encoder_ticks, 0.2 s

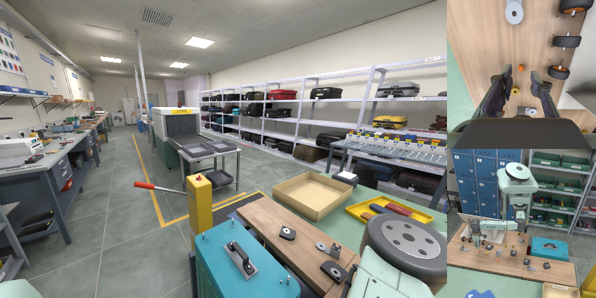R joints 5 109 86 91 -109 -93 14, 556 -423 81, 0 0 -100, -94 34 0, 36. Torso joints 619. Base. Head 37 17. Camera 230 57 535, 76 58 -29, 61 -80 0
2100,3287,3032,3081,811,990,2204,36,619,0,0,2048,2472,2239

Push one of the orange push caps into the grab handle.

2097,3267,3044,3095,831,1005,2198,36,619,0,0,2048,2472,2239
